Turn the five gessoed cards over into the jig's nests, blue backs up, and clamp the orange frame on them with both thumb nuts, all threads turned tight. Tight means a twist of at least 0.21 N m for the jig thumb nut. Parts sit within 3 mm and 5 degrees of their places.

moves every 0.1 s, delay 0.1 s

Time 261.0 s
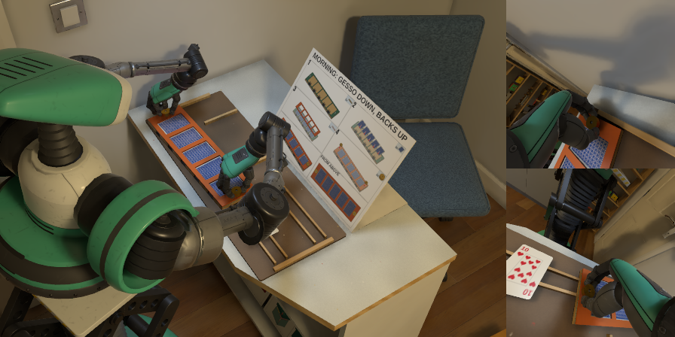C548 R495821518500600501405500468018t516530624i524563625m507564625r490541557l478541552e508756450 L440820595500600501600500494018t514470623i524437625m505436625r490459557l479459552e403746543

R500505499499521500500
R500505500500521500500
R500505500500514500500
R500505501t510534485
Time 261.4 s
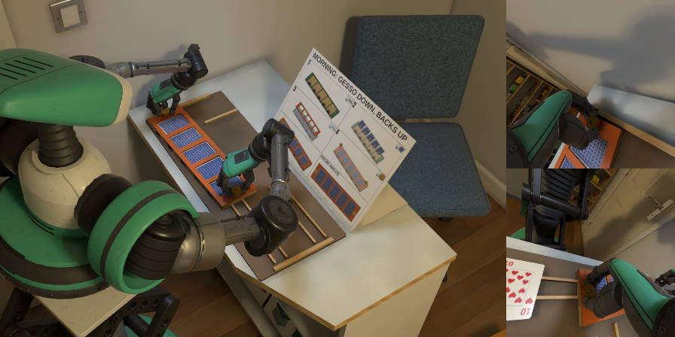C548 R495821517500600500400500495018t510530624i524561625m507565625r490543556l478542551e512758443 L440820595500600501600500494018t514470623i524437625m505436625r490458556l478458551e403746543

hold
hold
R500505500500510500500
R500505500500517500500t512534484
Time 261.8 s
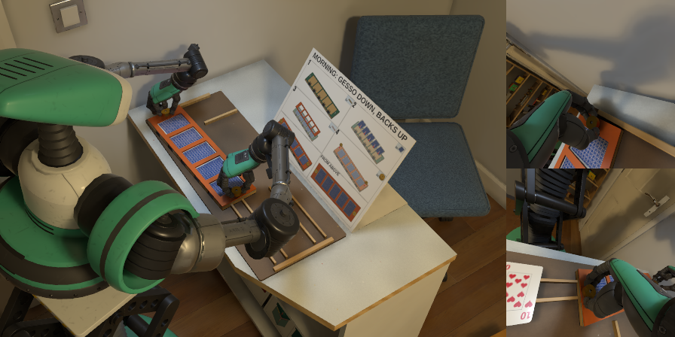C548 R495821517500600500400500497018t510530624i524561625m507565625r490543556l478542551e513758441 L440820595500600501600500494018t514470623i524437625m505436625r490458556l478458551e403746543

R500505500500514500500
Rt515534485m498482492
R500505501499502500500
Rt517535484
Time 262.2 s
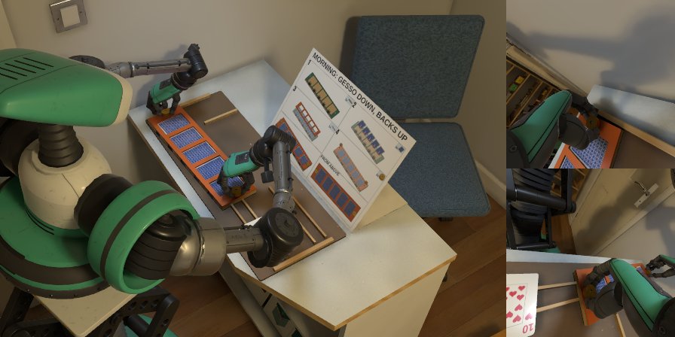C548 R495821517500600501401500512017t508531623i524560625m506565625r490543556l478542551e515760437 L440820595500600501600500494018t514470623i524437625m505436625r490458556l478458551e403746543

hold
R500503501500497499500t509518495i498492498m500490497 L500503500t502483495i498508498m500509497
R501499501500490499500t499500500i500499500m501500500 L500499500t500501500i500501500m500501500
R501497501500488500500t499499500i500501500m500501500 L500498500i500499500m500499500
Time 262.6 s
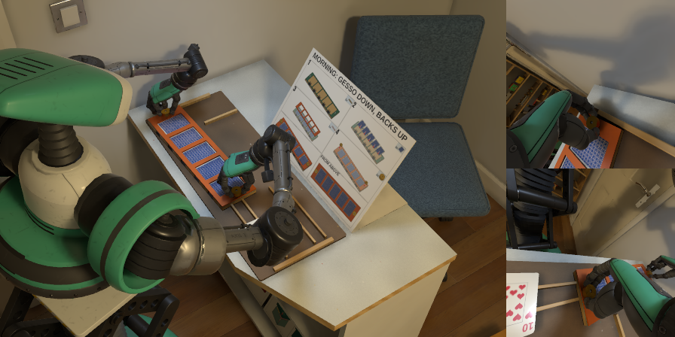C548 R495821517500600500400500509018t509530623i525561625m505565625r490543556l478542551e515760437 L440820595500600501600500494019t514470624i524437625m505435625r490458556l478458551e403746543

Rt500499500i500501500m500501500 L500498500t500501500i500499500m500499500
R500499500500498500500t500499499i500501499m500502499 Lt500501500i500498500m500498500
R500499500t500498499i500502499m500503499 Lt500502500i500498500m500498500
R500499500t502492500i500509500m500507500r500500503l500499503 Lt500506500i500493500m500493500r500501504l500501501
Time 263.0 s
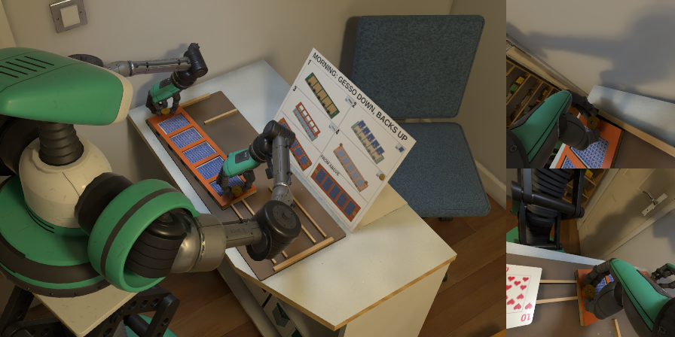C548 R495820517500600500400500499023t508528623i525564625m506568625r490543556l478542551e514759440 L440820595500600500600500494024t514473624i524434625m505433625r490458556l478458551e402746543

Rt504493501i499510500m500505500r500499504 Lm501495500l501503503
R500496500t505496501i499506500m501502500r500498507l501498506 L500496500t501504500r501503504l501502505
R500490500t504499501i499501500m501499500l500499503 L500490500r500501505
R500480500r499500503l500500503 L500479500r500500504l500500502
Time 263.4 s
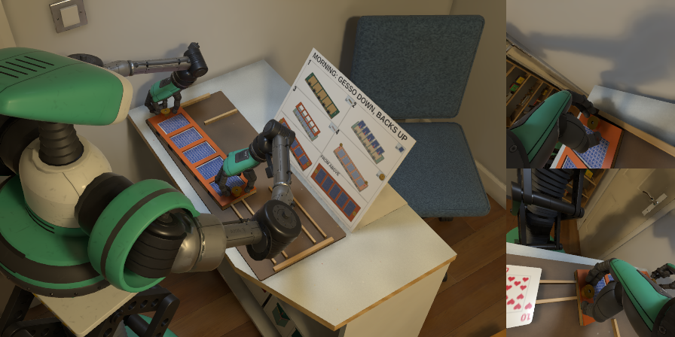C548 R495819517500600500400500499037t513521624i524573625m506573625r490541562l478540556e514758440 L440819595500600500600500494036t515478624i524428625m506428625r490461561l479461555e402746543

R500469499r500500502l500500502 L499469500r500499503l500500502
R500462500r500500502e511486498 L500462499r500500502e489482509
R499460500 L499460499r500500502l500500502
R500466500r500500501l501500501 L500466500
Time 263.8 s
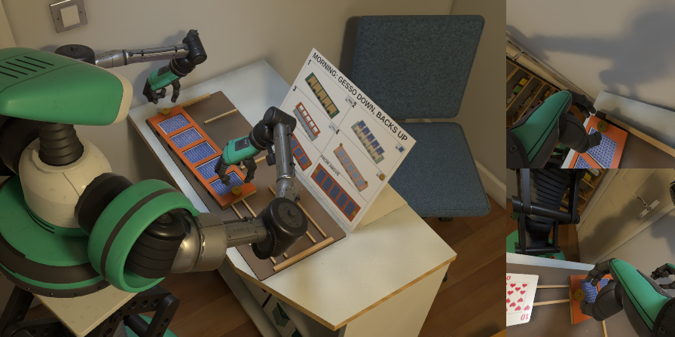C548 R495807517500600500400500499036t514521624i524572625m506572625r490541565l478540558e517755439 L440806595500600501600500494036t515479624i524428625m506428625r490460565l478461558e397741546

R500475500 L500475500l501500501
R500486500l500499501 L500486500
R500494500l500499501
hold
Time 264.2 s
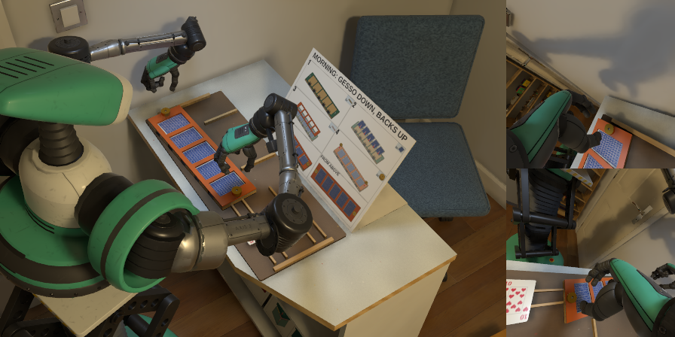C548 R495798517500600500400500499036t514521624i524572625m507572625r490541566l479539559e519751439 L440797595501600501600499494036t515479624i524428625m506428625r490460566l479461559e395737548

hold
R500499500500504500500 L500499499500504500500
R499498500500508500500 L500498499500509500500
R500498500500514500500 L500498500500516500500
R500499499500519500500 L500499500500522500500
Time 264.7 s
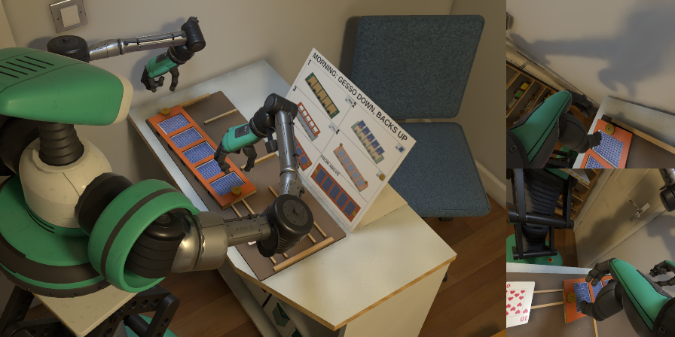C548 R495797517500600500400500505036t514521624i524572625m507572625r490541566l479539560e520752438 L440797595500600500599500488036t515479624i524428625m506428625r490460566l479461559e393736548

R500500499500525500500 L500500499500529500500
R499501500500529500500 L500502499500535500500e472493505
R499504500500533500500 L499504499500539500500
R499506500501536500500e508503470 L499505499500540500500
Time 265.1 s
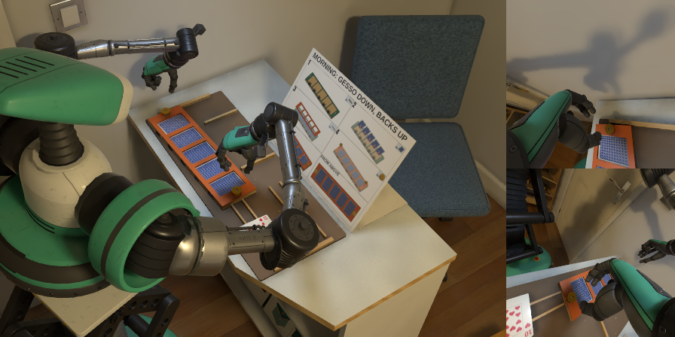C548 R495797517500600500405501531036t514521624i524572625m507572625r490541566l479539560e522754430 L440797595500600500591500458036t515479624i524428625m506428625r490460566l479461559e385735550

R499507500501538500500 L499507498500541500500
R499507500501538500500 L500508498500542500500
R499509500500538500500 L500510498500542500500
R499510500500538500500 L500509499500541499500e464495495
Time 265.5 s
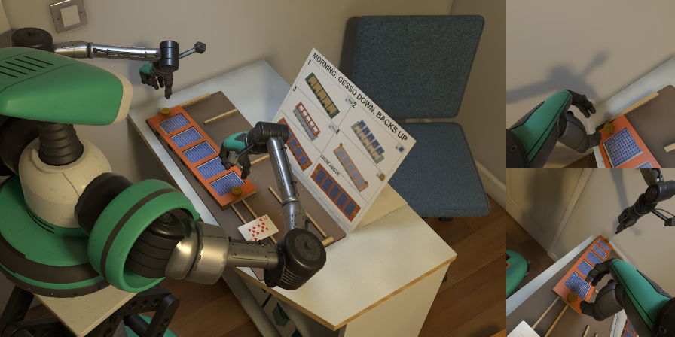C548 R495800518501600500436501577036t514521624i524572625m507572625r490541566l479539560e525755419 L440800594500600500548500412036t515479624i524428625m506428625r490460566l479461559e371733550

R499510501501538500500 L499509500500541499500e466493494
R500510500501538500500 L499509500500541499500
R500510501500538500500 L500510499500542499500
R499511501500538500500 L500510499500542499500
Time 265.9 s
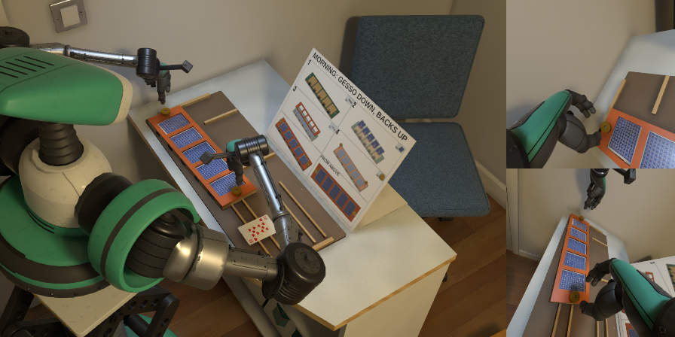C548 R495804518500600500484500599036t514521624i524572625m507572625r490541566l479539560e524759413 L440804594499600500492500400036t515479624i524428625m506428625r490460566l479461559e358731548

R499511501500538500500 L500510501500541499500
R500510501500538500500 L499510501499540499500
R500509501500536499500 L499510500499539499500
R500509500500532499500 L499509501500536498500
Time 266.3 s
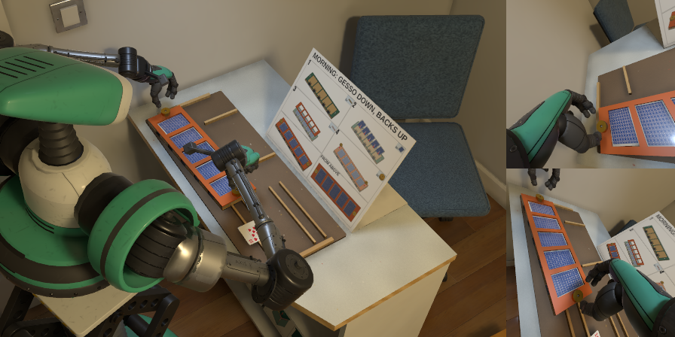C548 R494808518499600500535500594036t514521624i524572625m507572625r490541566l479539560e518766415 L440808594499600499439499421036t515479624i524428625m506428625r490460566l479461559e350730545

R499508499499526499500 L500507502500530498500e502498501
R500507500499521500500 L500505503500524499500
R500505500499515500500e492505512 L500503502500518500500
R500503500499510500500e496502508 L500503500500512500500
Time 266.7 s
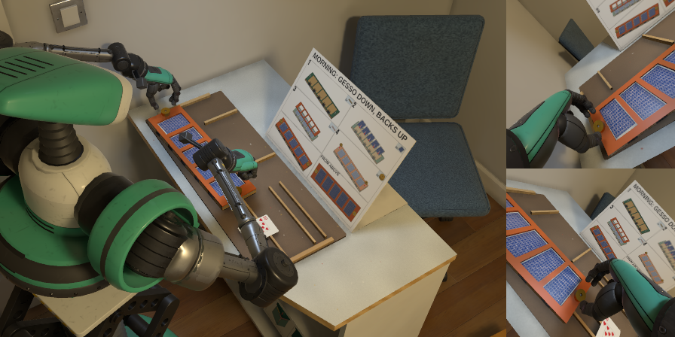C548 R494811518500600500567500574036t514521624i524572625m507572625r490541566l479539560e511772421 L440811594499600499411499454036t515479624i524428625m506428625r490460566l479461559e350730545

R500501500499505499500 L500501500500506499500
L500499500
L499500500500500500500
R500499499500500500500
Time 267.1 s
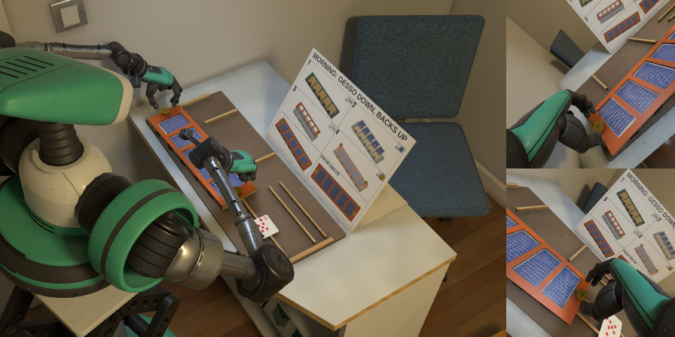C548 R494812518500600499574500567036t514521624i524572625m507572625r490541566l479539560e510773423 L440812594500600499406500465036t515479624i524428625m506428625r490460566l479461559e351731546

hold
hold
R500500500
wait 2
R500506499t501503500m500499500 L500505501i500501500m500501500
R500512498t502514497i499495499m500494498r500500499l500501498 L499511503501501500500t501491499i499505499m500505499r500500499
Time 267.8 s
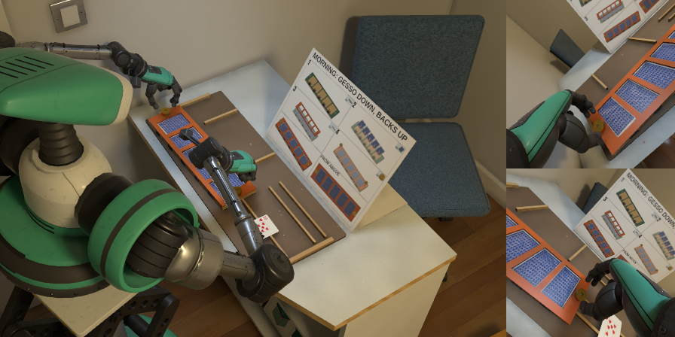C548 R494812518500600499574500567036t514521624i524572625m507572625r490541566l479539560e510773423 L440812594500600499407500464036t515479624i524428625m506428625r490460566l479461559e351731546

R501516498t501504499i500499500m500499500r500499500l501500500 L498516503t500499501i500502500m500502500r500499500
R501515499501500500500t501512497i499494499m500494499r500500499l500500499 L499515502t500493499i499504499m500504499r500500499
R500513499t499494502i500501501m500502502r500500501l500500501 L499512501t499502500i500499500m500499500r500500501
R499509499m500502501 L500508500t500502500
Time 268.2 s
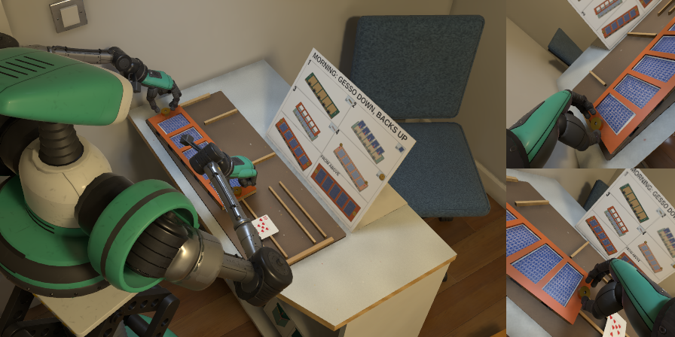C548 R495817518500600500574500567025t516529623i523570625m507569624r490540565l479539559e509774422 L440817595500600500406500465029t515475624i524431625m506431625r490460566l479461559e353733546

R500505499t499490502 L500505500m500498501
L500502500
Rt500499500 Lr500500499
R500500500
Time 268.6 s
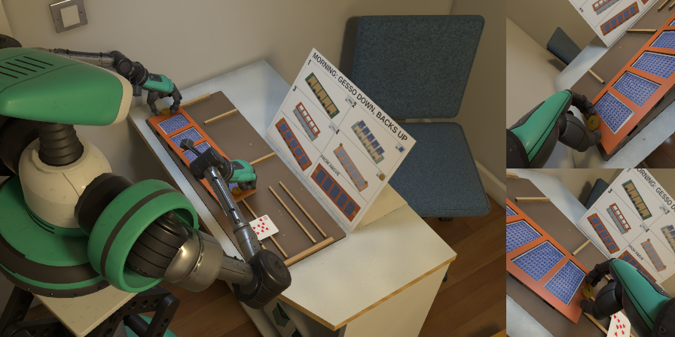C548 R495820517500600500574500567032t514523624i523570625m507570625r490540566l478539560e509775421 L440820595500600500406500465031t515476624i524430625m506430625r490460567l479461559e354734546

hold
Rt501506500i500495500m500495500 Lt500496501i500503501m500506500
R500500502 L501500499
Rt500505500i500495500m500495500 Lt500495500i500505500m500506500
Rt500502500i500494500m500495500 Lt500494500i500507500m500501500
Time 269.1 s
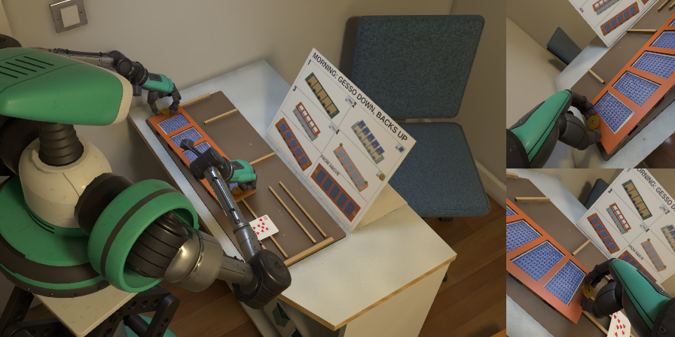C548 R495820517500600500574500567026t515526625i523567626m507568625r490540566l478539560e509775421 L440820595500600500406500465027t515475625i524431626m506433626r490460566l479461559e354734546

Rt500500499m500499500 Lt500499500i500506500
Rt501507498i500497499m500497499 Lt500493498i500503499m500505498
R499501500t502522494i499491497m499491496r500500498l500500498 L500501499t502480493i499509496m499511495r500500498l500500498
R499502500t504534487i498485494m499485493r500500497l501500497 L500502499t503473490i498512495m499514494r500500497
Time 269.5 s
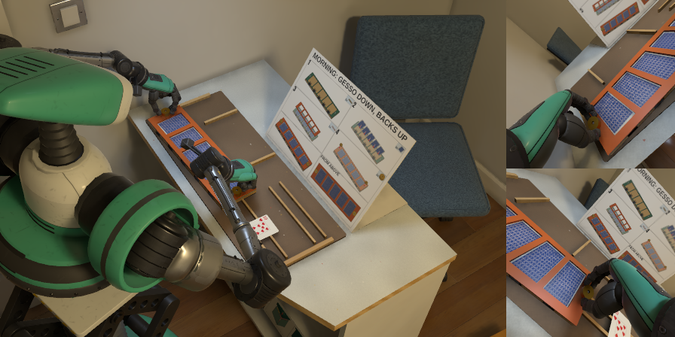C548 R495820518500600500574500567022t515526624i524563626m507564626r490540566l478539560e509775421 L440820595500600500406500465022t515472625i524436626m506435626r490460566l479461559e354734546

R500503500t505537484i497483493m499483492 L500503500r500500497l501500497
R500504500i497482493r500500497l501501497 L500504500t503473490i498513496m500514495r500500497
R500505500r500500497 L500505500t503470488i497515495m500516494r500500497l501499498
R500506501r500500497l500500498 L500506500t504467485i497516494m500517492r500500497l500500498
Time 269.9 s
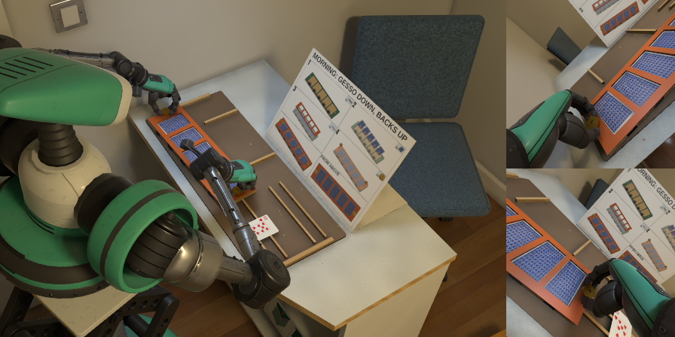C548 R495821518500600500574499567018t515529624i524562625m506563625r490540563l479539557e508775421 L440820595500600500406500465019t515470624i524436625m506436625r490460563l479461556e354734546

R500506501r500500497l500500498 Lt504465484i497517494m499518492r500500497l500500498
Ll500500498
Rr500501497l500501498 Lr500499497l500499498
L500506500
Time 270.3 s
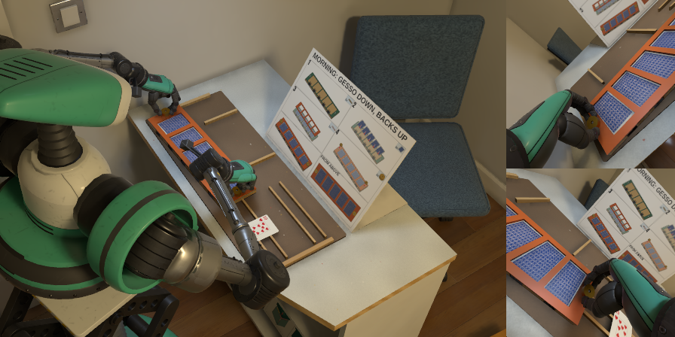C548 R494821518500600501574499567018t515530624i524562625m506563625r490540559l479540554e508775421 L440820595500600501406501465018t515470624i524437625m505437625r490460559l479461553e354734546

hold
Rr499501499l500501499 Lr499499499l500499499
hold
R500506500499498501500 L500506500499498500500
R500506500499491501500r500501499l500500499 L501506500499492500500r500498499l500499499
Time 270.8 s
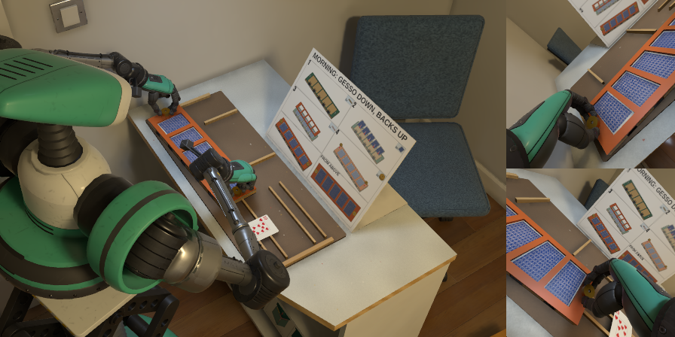C548 R494821518500600501574499567018t515530624i524562625m506563625r490542557l478542552e508775421 L440820595500600501406501465018t515470624i524437625m505437625r490459557l478459551e354735546

R500506500499484500500 L500506500499484501500
R500506499499479500500 L500506499499480501500
R500506499499479501500e514490488 L500506500499480501500e501496501
R499506499500486501500t500535484i496481492e510492492 L500506501500486500500
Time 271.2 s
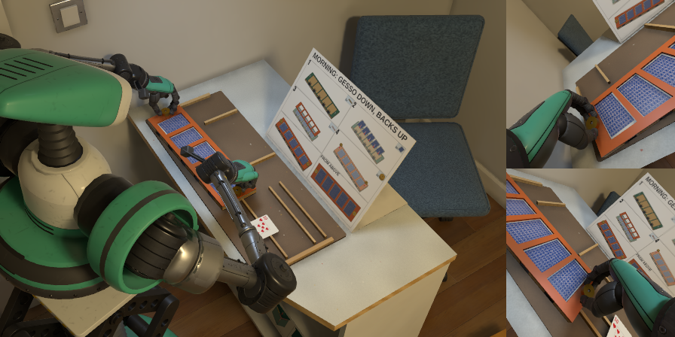C548 R495821518500600500558500581018t519530624i524563625m506562624r490543556l478542551e511773418 L440820594500600500416500446017t510470624i524438625m505436625r490457556l478458550e353733546

R499506500e504497496 Lt511465484
Rt497534485i497479492m500486494
Lt514465484
Rt496534485 L499506501
R499506500499494500500 L499506501499495501500
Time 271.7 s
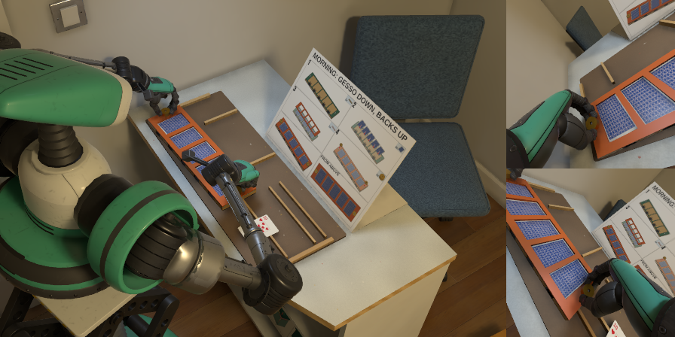C548 R495821518500600501551499586017t520530624i523564625m505562624r490543556l478542551e514771416 L440820594501600501420501440017t509470623i524439625m505436625r490457556l478458550e353732546

R499506499499486500500t495534485 L499506500499487501500
R500506499499484500500 L499506500499484501500t515464484
Rt494534485
hold
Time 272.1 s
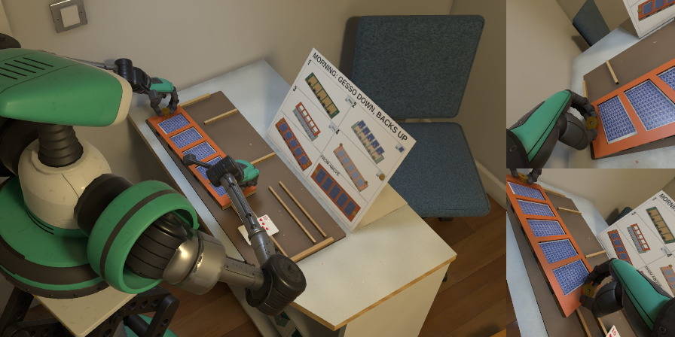C548 R495821518500600501540499592018t519530624i524564625m505562624r490543556l478542551e516769415 L440820595500600501429501430017t510470623i524439625m505436625r490457556l478458550e353733546

hold
R500506499499499500500 L499506500t513464484i496516494
R501506499499498500500 L499506500499497501500
R501506499499491500500 L499506500499490501500
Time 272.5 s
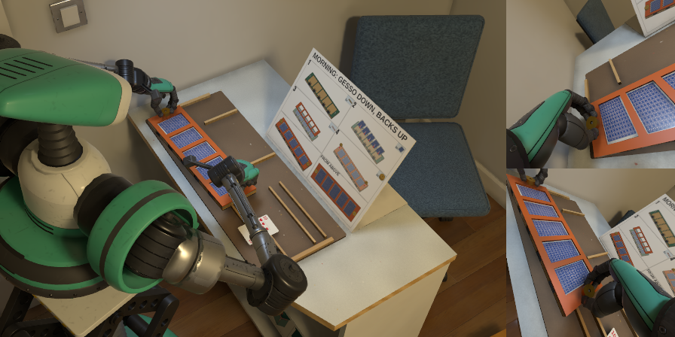C548 R495821518500600501537499593018t515530624i524563625m505563625r490543556l478542551e516769414 L440820595500600501430501428018t513470624i524438625m505436625r490457556l478458550e353733546

R501506499499484500500 L500506500500484501500
R502506499499486501500i497482493m500483493 L500506500500487501500
Lt505465484i498519493m501515493
hold
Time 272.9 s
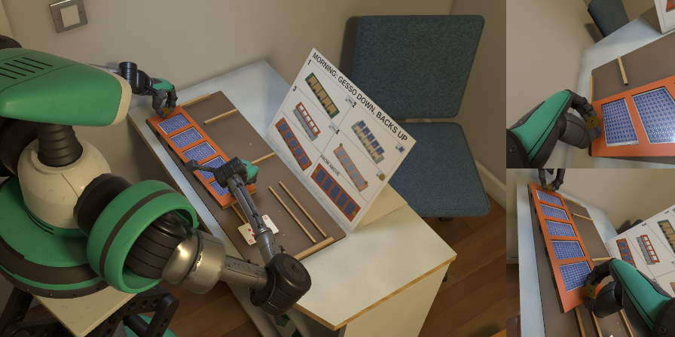C548 R494821518499600501523499597018t511530624i524562625m506564625r490543556l478542551e518767413 L440820595500600501442501418017t520470624i522436625m505439625r490457556l478458550e354735546

Rt505533486m499481492 Lt501465484i498520492
hold
R503505498t505527490i497486495m500485494r500501500 L502505498t499471488i498516494m500511495
R503503498t505523492i497488496m501487495 L502503498t498475491i499513495m500508496
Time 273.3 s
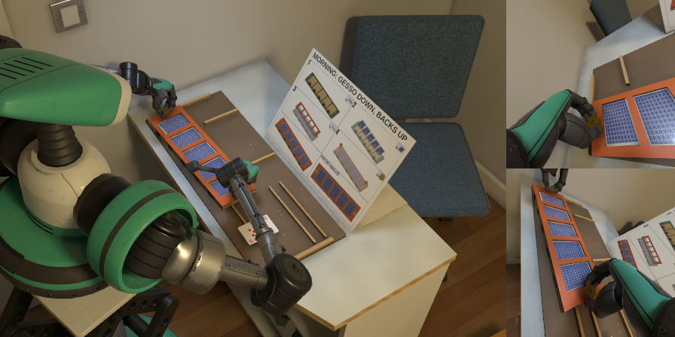C548 R494821518499600501521499598017t510530623i524561625m505564625r490543556l478542551e518767413 L439820595500600501443501418017t521470624i523436625m506439625r490457556l478458550e354735546

R502502499t505520494i497489497m501489496 L501501498t497479493i499512496m500507497
R502500499t504517495i497490497m500490497 L501499498t497481494i499511497m500507498
R502500498499493499500t504516496i498491497m499491497 L502499499500493500500t496483495i498510497m500506498
R502500498499481499500t504515496m499492497 L502499498500481500500t496484495
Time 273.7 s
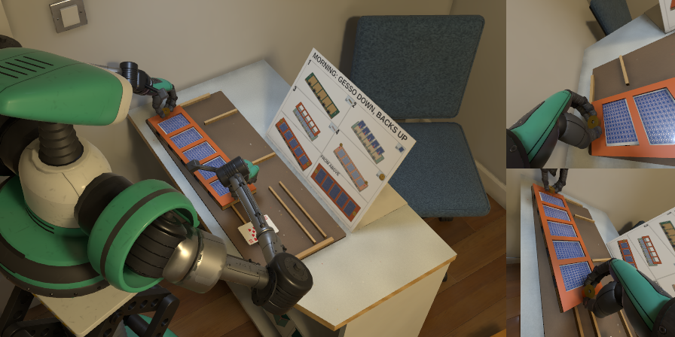C548 R494820518499600501521500598019t511529624i524562625m507565626r490543556l478542551e519766413 L439820595499600501444500417019t519470624i524435625m506438625r490457556l478458550e354734546

R502501498499469500500i498492497m499491497e514479501 L501500498500469500500t497485495e515505504
R502502498499460501500t502514496i498491497 L501501498500460500500t499485496i499509498m501506498
R502502498499456501500t501513496m500492497 L501501499500455501500t501486496i499508498
R502503498499454500500t500512497 L500502499499453501500m500508497
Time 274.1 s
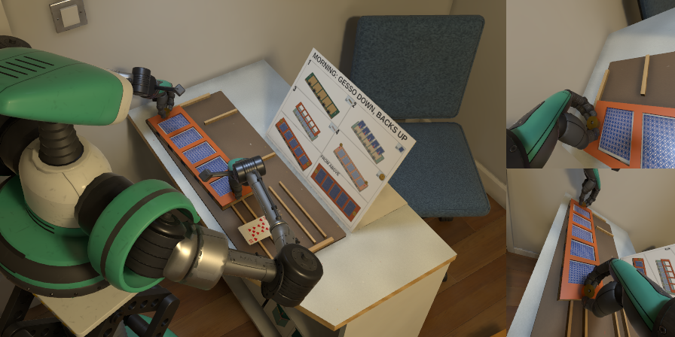C548 R495820517499600499477501597019t514529624i524564625m506564625r490543556l478542551e523760414 L440820595500600500485500401020t513471624i524437625m507436626r490457556l478458550e359736547

R502503498500454500500 L500502499499453501500t504486497e539511504
R502503498500451500500 L500502498500451501500i498507498
R503503499499446501500 L501503498500447501500m500507497
R502504499499442501500 L501503499499442501500
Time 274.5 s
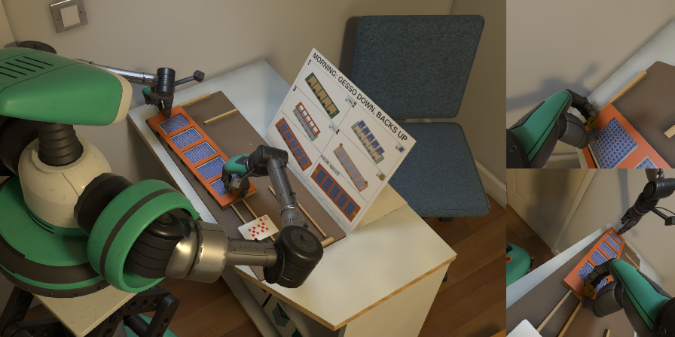C548 R495820517501600499423501563020t514529624i524563625m506564625r490543556l478542551e524756422 L440820594500600500548500412020t515471625i524436625m506436625r490457556l478458550e373741549

R502504500499440501500 L502504499499440501500
R502504500500443500500 L502504499499443501500e556510487
R502504500499452500500e474486549 L502504498500453501500
R502504500499466500500e480487536 L501504498500466501500
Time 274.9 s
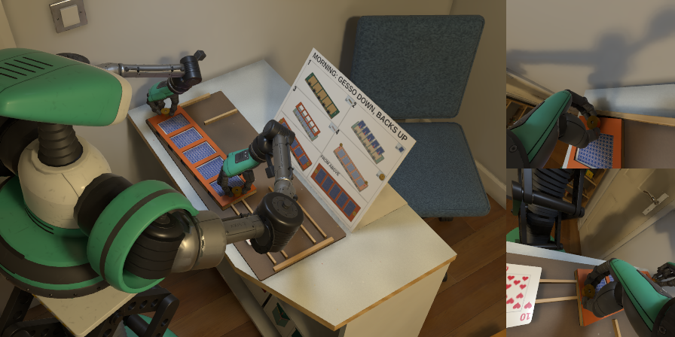C548 R495821518500600500400500490019t514529624i524563625m506564625r490543556l478542551e515754442 L440820594500600499596500472020t515471625i523436625m507436625r490457556l478458550e393747545

R502504500499482500500 L501504498500482500500
hold
Lt500487496m500506498
hold
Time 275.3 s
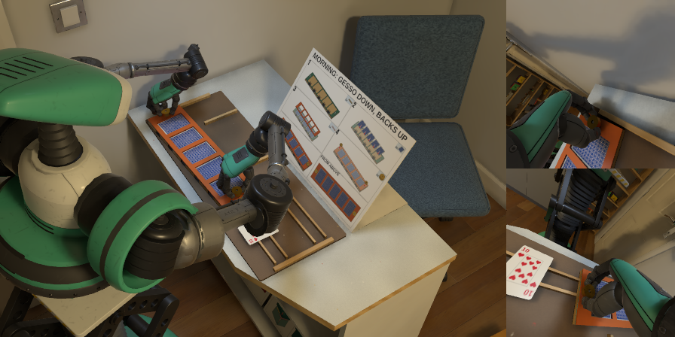C548 R495821518500600499405499469019t514529624i524563625m506564625r490543556l478542551e510751451 L440820594500600500600500494020t517471625i523435625m507436625r490457556l478458550e402747543

Lt500489497i499507498m500505499
R501502500 L502502499t500495499i500503499m500502499
R501500500t502513497m500494498 L502499499t500501500i500499500m500499500
R502499500 L502498499
Lt500502500i499499500m500499500
L501499500t500503500i499499500m500498500
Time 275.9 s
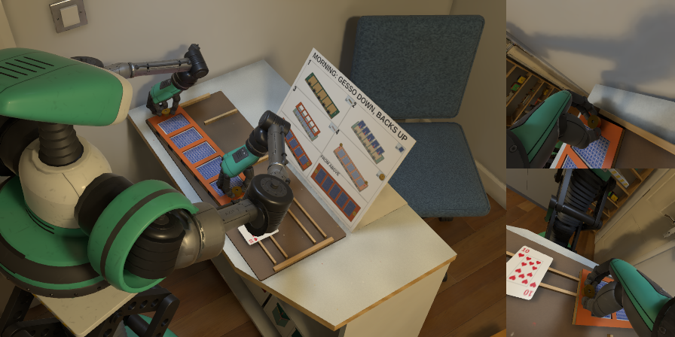C548 R495820518500600499405500468020t514529624i524563625m506564625r490543556l478542551e511751451 L440820594500600500600500494023t517472625i524433626m507434625r490457556l478458550e402747543

Lt500505500i499496500m500496500
L500499500t499506500i500494500m500493500r500501502l500501501
L500499500i500494500m500495500r500502506l501502505
L500496500t499502500i500499500m500498500r500501504l501503505
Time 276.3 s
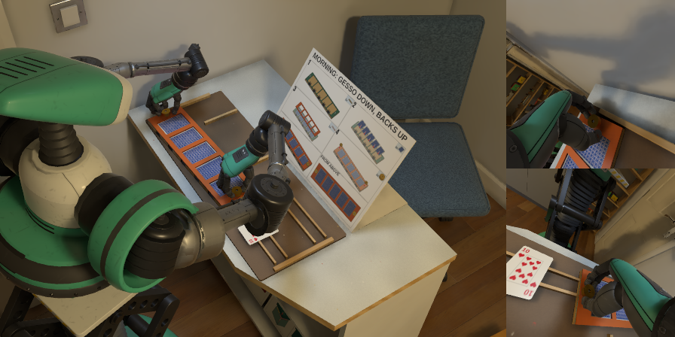C548 R495820518500600499405500468020t514529624i524563625m506564625r490543556l478542551e511751451 L441820594500600500600500494032t516477625i523429626m507430625r490457556l478458551e402747543

L500492500r500503504l501501505
L500486500t499500500r500502504l500501504
L499482500
L500483500
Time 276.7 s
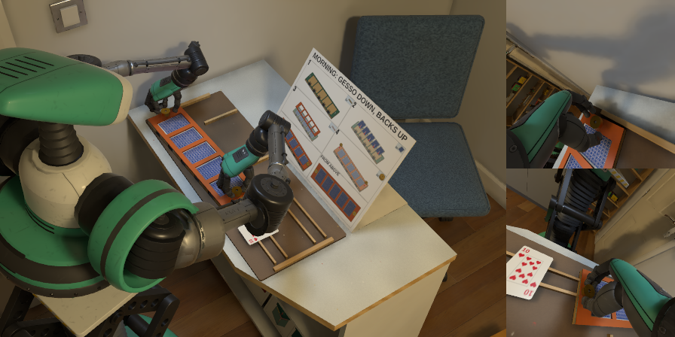C548 R495820518500600499405500468020t514529624i524563625m506564625r490543556l478542551e511751451 L441817594500600500600500494036t516479625i523428626m507428625r490461563l479461557e401746544

L500487500r500499502l500500501
L500493500
hold
hold
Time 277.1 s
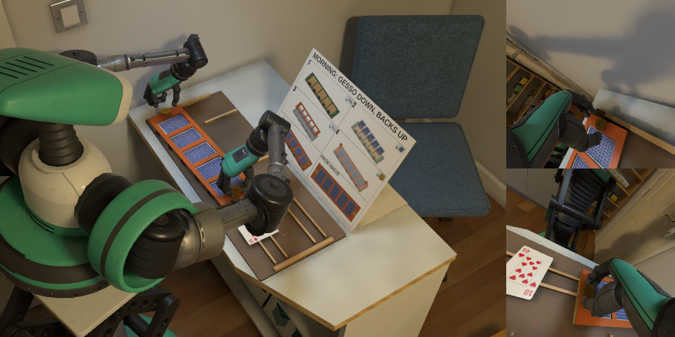C548 R495820518500600499405500468020t514529624i524563625m506564625r490543556l478542551e511751451 L440811594500600500600500494036t515479625i523428626m507428625r490460565l478461559e399744545

hold
Lt500502500i500497500m499502499
Lt499511502i498487502m498515490
Lt500523501i496477501m499527471
Lt500528498i493475498m500523460
Lt501522497i494481496m501512466
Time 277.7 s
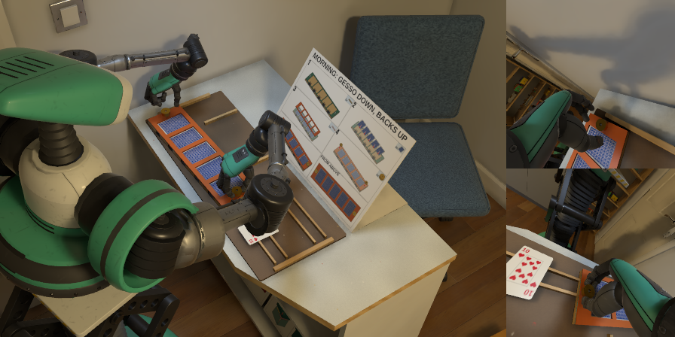C548 R495820518500600499405500468020t514529624i524563625m506564625r490543556l478542551e511751451 L440811594500600500600500494046t515491626i521413628m505445612r490460566l478461559e399744545

Lm501502480
Lt500504499m501501491
Lm500500496
hold
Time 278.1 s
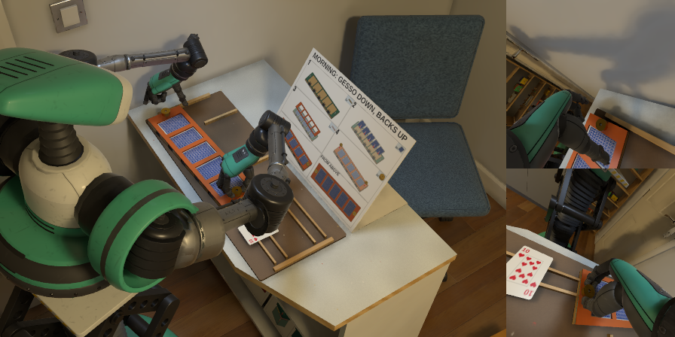C548 R495820518500600499405500468020t514529624i524563625m506564625r490543556l478542551e511751451 L440811594500600500600500494071t515512623i515395624m506457576r490460566l478461559e399744545

hold
L501500499500503500500
L501500498499506500500
L503500494499510500500
L505501489500514499500
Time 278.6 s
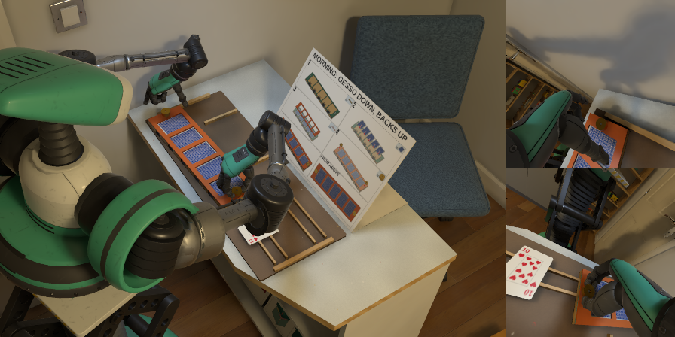C548 R495820518500600499405500468020t514529624i524563625m506564625r490543556l478542551e511751451 L441811593500600499600500490071t515512623i515395624m506457574r490460566l478461559e398744545

L510502481500520499500
L513502473499524499500
L518503465499527499500e484499503
L520504460499529498500e487497503
